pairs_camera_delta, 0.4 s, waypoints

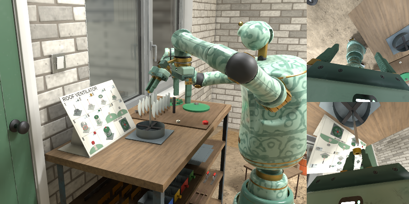R -19 -64 1541, -51 85 -13, 58 23 -78, 22. L 110 -23 1172, 0 96 28, -28 -27 92, 110. Base. Camera 621, 0 -96 -28

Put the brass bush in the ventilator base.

R: position x=+0 y=+12 z=-3 rotation rx=-2.0 ry=-1.0 rz=+2.1 grip=-22 | L: position x=+0 y=+0 z=+0 | base forward=+0 left=+0 turn_left=+0.0
